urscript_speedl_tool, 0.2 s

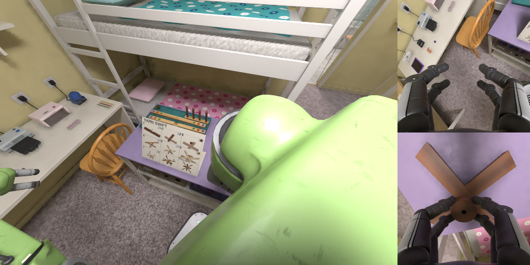R 370 766 592, 0 100 0, -82 0 57, 27, tips 18 -21 146, 18 21 146, -18 22 146, -18 -22 146. L -562 411 137, -44 82 37, 90 38 23, 56, tips 18 36 146, 18 -36 146, -18 -36 146, -18 36 146. Base. Head -50 52. Camera 859, 0 79 61, 100 0 0

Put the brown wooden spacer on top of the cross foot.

speedl(in_tool([0.002, -0.001, 0.012, 0.00, 0.00, 0.00]), a=5) # right
rq_move(231) # right
set_thumb([0.004, -0.007, -0.001]) # right
set_index([0.000, 0.013, 0.005]) # right
set_middle([0.000, 0.018, 0.005]) # right
set_ring([0.000, -0.015, 0.005]) # right
speedl(in_tool([0.000, 0.000, 0.000, 0.00, 0.00, 0.00]), a=5) # left
rq_move(142) # left
set_thumb([0.000, 0.000, 0.000]) # left
set_index([0.000, 0.000, 0.000]) # left
set_middle([0.000, 0.000, 0.000]) # left
set_ring([0.000, 0.000, 0.000]) # left
set_base([0.000, 0.000, 0.00])
set_head([0.00, 0.00])
